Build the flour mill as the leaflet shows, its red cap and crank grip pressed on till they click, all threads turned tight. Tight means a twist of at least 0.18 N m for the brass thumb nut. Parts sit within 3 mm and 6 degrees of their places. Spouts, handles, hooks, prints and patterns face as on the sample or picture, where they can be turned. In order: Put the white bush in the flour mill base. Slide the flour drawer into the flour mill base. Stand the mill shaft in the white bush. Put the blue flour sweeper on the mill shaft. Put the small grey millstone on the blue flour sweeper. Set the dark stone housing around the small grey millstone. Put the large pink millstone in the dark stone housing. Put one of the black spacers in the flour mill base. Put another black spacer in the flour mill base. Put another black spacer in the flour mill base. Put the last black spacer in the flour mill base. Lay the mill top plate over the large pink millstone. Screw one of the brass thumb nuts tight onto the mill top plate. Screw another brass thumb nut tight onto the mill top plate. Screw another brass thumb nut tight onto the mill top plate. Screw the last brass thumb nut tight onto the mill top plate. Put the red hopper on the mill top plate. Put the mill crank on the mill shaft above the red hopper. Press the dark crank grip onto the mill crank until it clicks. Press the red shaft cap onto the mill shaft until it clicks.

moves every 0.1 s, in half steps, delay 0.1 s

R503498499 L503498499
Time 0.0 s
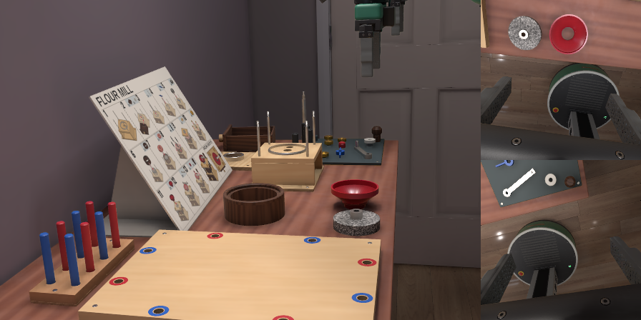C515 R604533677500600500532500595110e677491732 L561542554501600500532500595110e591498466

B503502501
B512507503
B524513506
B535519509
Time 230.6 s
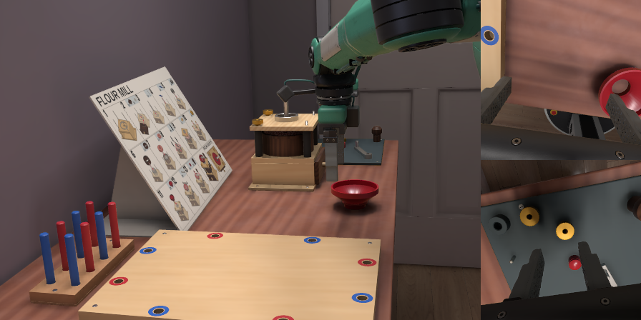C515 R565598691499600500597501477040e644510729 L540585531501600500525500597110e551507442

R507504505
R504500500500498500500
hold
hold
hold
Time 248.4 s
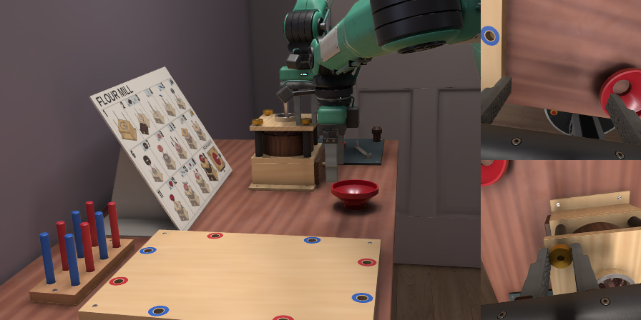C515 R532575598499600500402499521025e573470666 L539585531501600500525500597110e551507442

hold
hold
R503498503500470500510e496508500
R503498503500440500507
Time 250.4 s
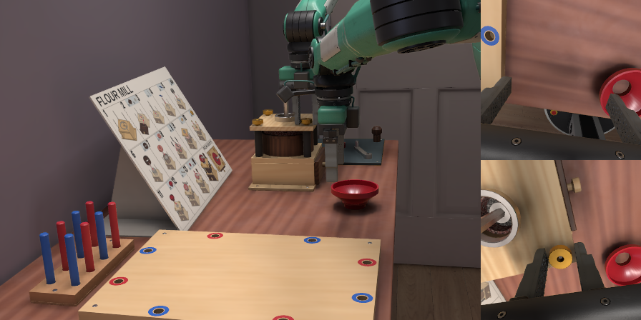C515 R532575598500600500598500478032e571490677 L539585531501600500525500597110e552507442

R502500501500386500500e497520503
R501500503500386500500
R502498501497386501500
R504498501498388499500e499516504
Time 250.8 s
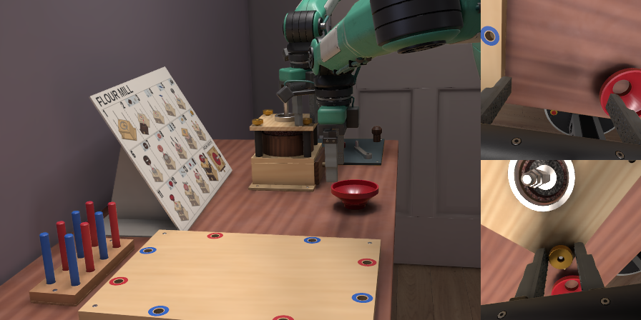C515 R532575598500600500582500557032e570493678 L539585531501600500525500597110e552507442

R504498501500388500500
R502498501500386500500
R502498501500386500500e499510502
R503500503500388500500
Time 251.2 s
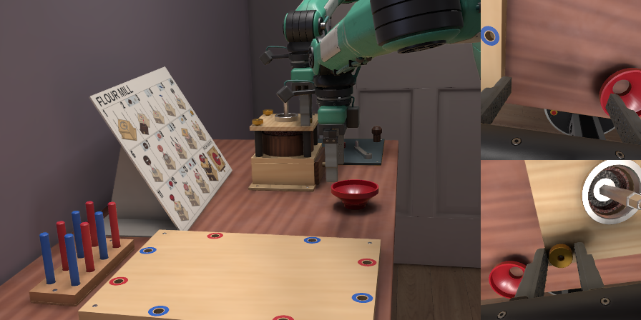C515 R532575598500600500513500599032e570497679 L539585531501600500525500597110e552507442

R504498501500386500500
R504498501498390499500
R502498501497410501500e499508502
R501500503499434502500
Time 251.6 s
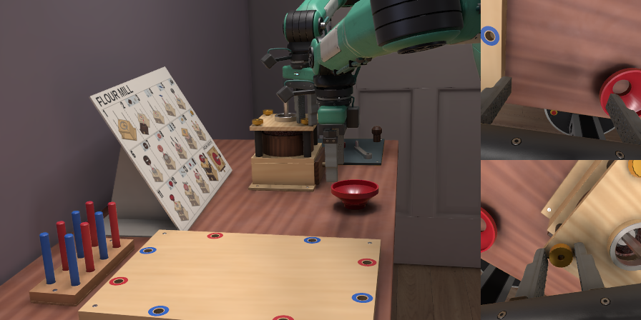C515 R532575598500600500438500578032e570499680 L539585531501600500525500597110e552507442

R502498501500454500500
R504498501500470500500
R502498501500486500500
hold
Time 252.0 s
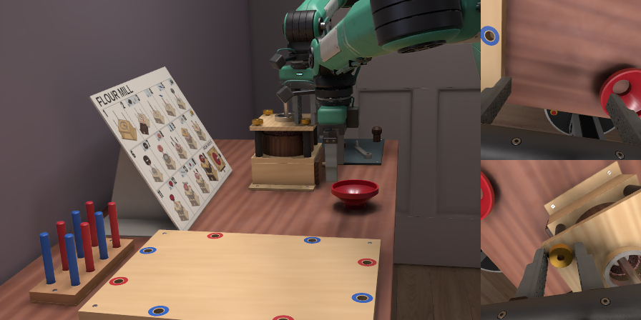C515 R532575598500600500417500556032e570499680 L539585531501600500525500597110e552507442

hold
hold
R504498501500526500468
R504498501500558500500
R503498503502586501500
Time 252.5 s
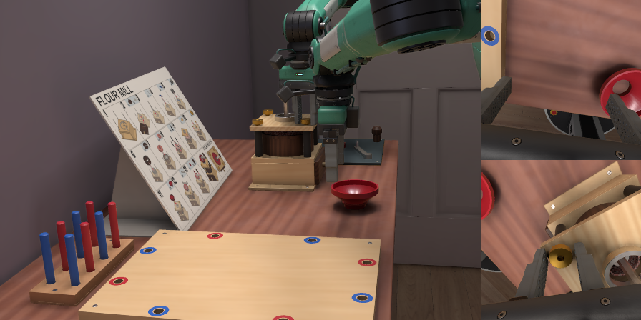C515 R532575598500600500421500561028e570500680 L539585531501600500525500597110e552506442

R504498501502604501500e500488496
R504498501500610500500
R504498501500612500500
R503498503502614501500e498486493
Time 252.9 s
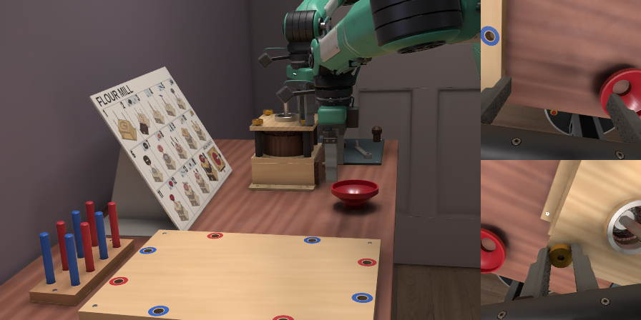C515 R532575598500600500480500598024e570498680 L539585531501600500525500597110e552507442

R503498503502614501500
R503498503502612501500
R503498503503612499500e497488490
R503498503501612498500
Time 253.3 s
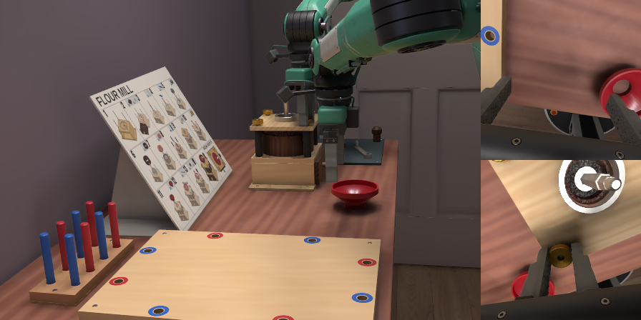C515 R532575598499600500559501581024e570495679 L539585531501600500525500597110e551506442

R503498503501614498500
R503498503503614499500e498484488
R503498503503612499500
R503498503501612498500
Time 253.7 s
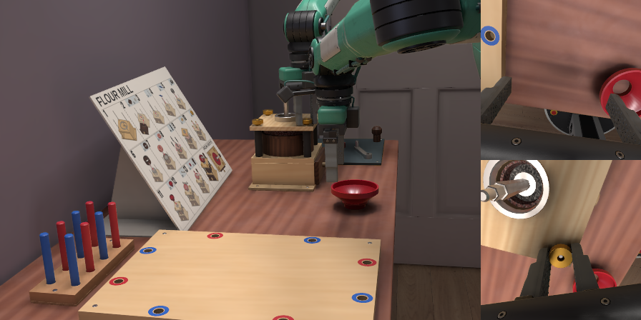C515 R532575598499600500599501511024e571492678 L539585531501600500525500597110e551507442

R503498503500614500500e499484491
R503498503501614498500
R503498503501612498500
R503498503500614500500e501480487
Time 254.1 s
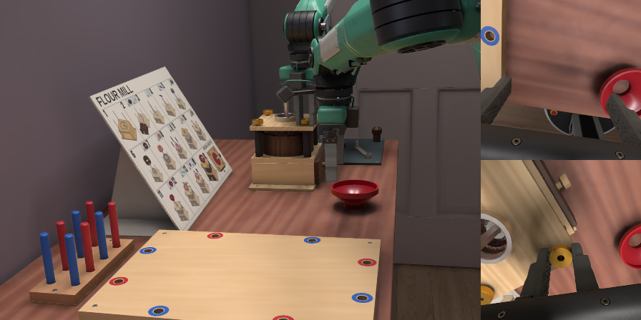C515 R532575598500600500576500435024e571488676 L539585531501600500525500597110e551506442

R503498503500612500500
R503498503500614500500
R503498503500614500500
R503498503500614500500e500476483
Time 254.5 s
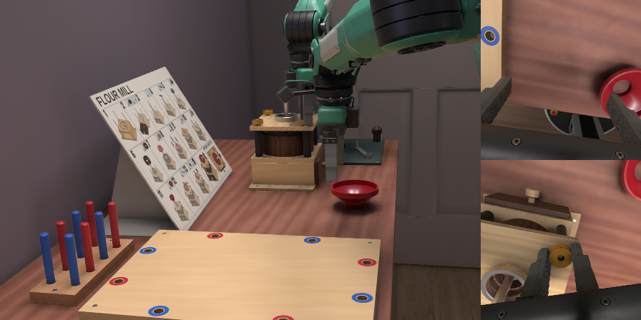C515 R532575598500600500503500400024e571484675 L539585531501600500525500597110e552507442

R503498503501612498500
R504498501501612498500
R503498503503614499500
R503498503503614499500
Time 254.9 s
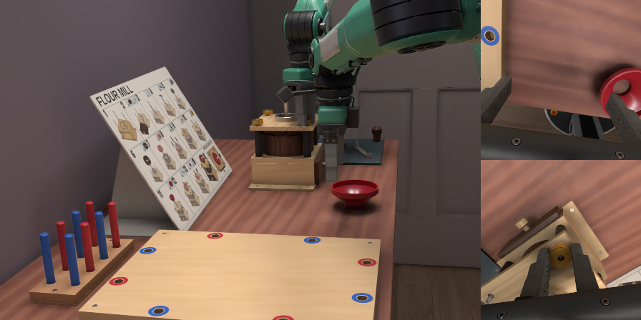C515 R532575598500600499428499430024e572479672 L539585531501600500525500597110e551507442

R503498503503610499500e501470475
R503498503501590498500
R503498503501566498500
R503498503501546498500
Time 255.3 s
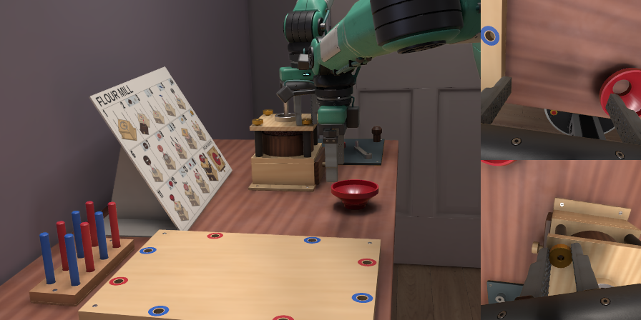C515 R532575598499600500400499499024e572472667 L539585531501600500525500597110e551507442

R503498503501530498500
R503498503500514500500
hold
hold
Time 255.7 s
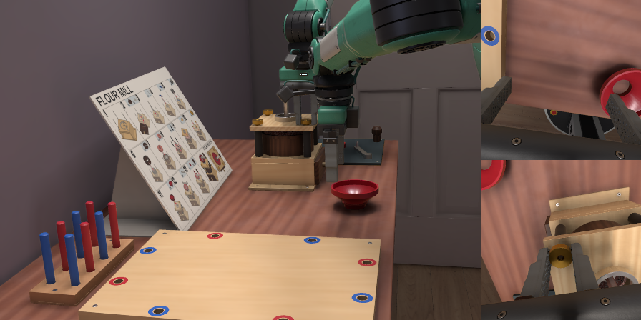C515 R532575598499600500403499524024e573470666 L539585531501600500525500597110e551507442

R504498501500472500510
R504498501500442500507
R502498501500414500500
R502498501500396500500
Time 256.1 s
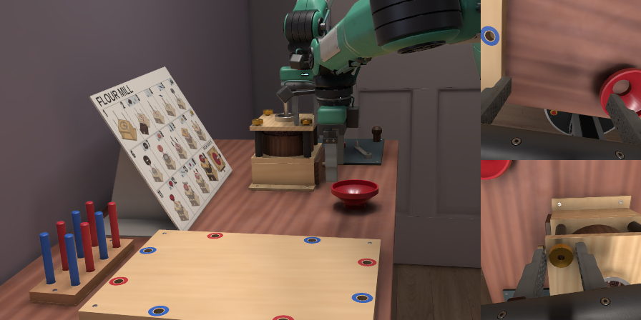C515 R532575598500600500400500505034e573472667 L539585531501600500525500597110e551507442

R502500501500388500500
R502500501500386500500e494530515
R501498503500386500500
R502498501500386500500
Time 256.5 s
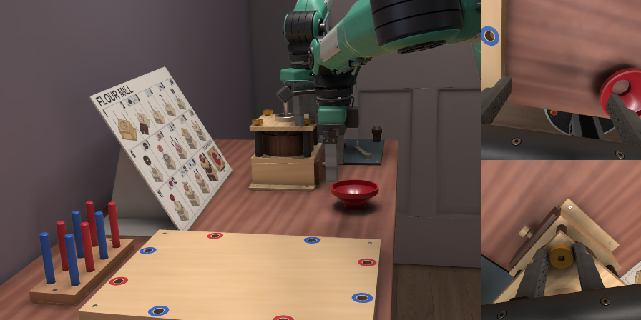C515 R532575598500600500427500432031e571479671 L539585531501600500525500597110e551507442

R504498501497388501500
R504498501497388501500e497524512
R503500503500388500500
R502498501500386500500
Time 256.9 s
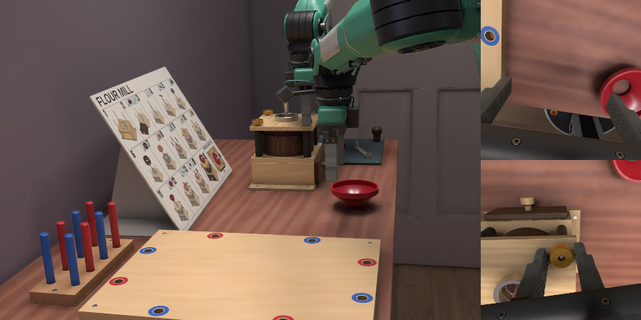C515 R532575598500600500500500400031e571484675 L539585531501600500525500597110e552507442

R502498501500388500500
R502498501500390500500e497522507
R504500501498398499500
R502498501497412501500e500514506
